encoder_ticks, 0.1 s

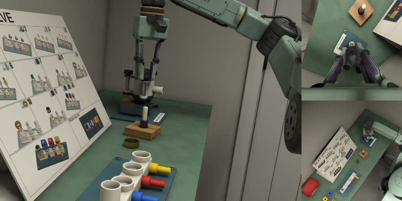R joints 88 109 -69 94 -68 108 -110, 608 -287 140, 0 0 -100, 84 55 0, 24. Torso joints 562. Base. Camera 410 593 261, 19 -96 -21, -97 -22 10
3047,3293,1260,3119,1272,3277,800,24,562,0,0,2048

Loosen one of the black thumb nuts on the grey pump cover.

3044,3290,1262,3119,1268,3279,477,21,562,0,0,2048
